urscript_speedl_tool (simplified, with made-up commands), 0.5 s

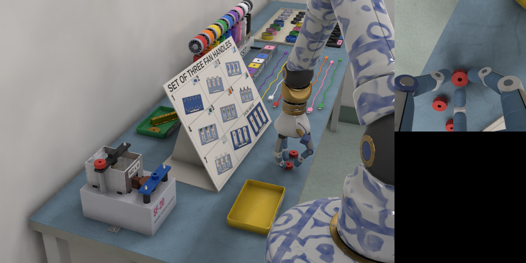R 246 686 1070, 0 100 -1, -94 1 34, 26, tips 0 -22 146, 18 10 147, -18 10 146. Base. Camera 714, 0 49 87, 100 0 0

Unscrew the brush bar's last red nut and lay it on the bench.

speedl(in_tool([0.002, 0.002, -0.194, 0.01, -0.01, 1.00]), a=5)
rq_move(197)
set_thumb([0.000, -0.003, 0.002])
set_index([0.005, 0.004, 0.000])
set_middle([-0.003, 0.004, 0.000])
set_base([0.000, 0.000, 0.000])
